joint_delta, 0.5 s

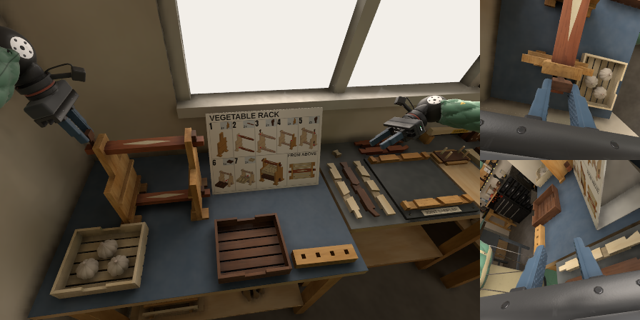R joints 98 60 -110 92 -19 68 118, 778 -300 211, -18 88 -43, 86 -6 -50, 40. L joints 95 62 -81 75 103 -101 -78, 844 575 335, -3 -24 -97, -100 8 1, 25. Torso joints 643. Camera 327 294 711, 67 -17 -72, -22 -98 2

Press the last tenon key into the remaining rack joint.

L490503501504498509498475
